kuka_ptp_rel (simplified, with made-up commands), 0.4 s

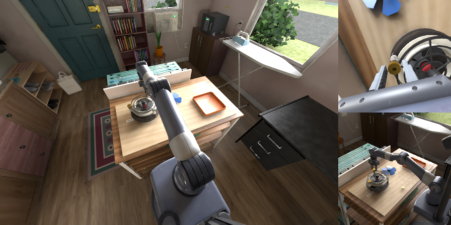R joints -3 76 19 0 85 90, 737 33 164, -1 1 -100, -100 -4 1, 39. Torso joints 578. Base. Head -22 52. Camera 12 126 796, 57 -23 -79, -37 -93 0

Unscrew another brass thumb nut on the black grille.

PTP_REL {A1 -0.05, A2 -0.06, A3 0.05, A4 -0.16, A5 0.05, A6 47.58}
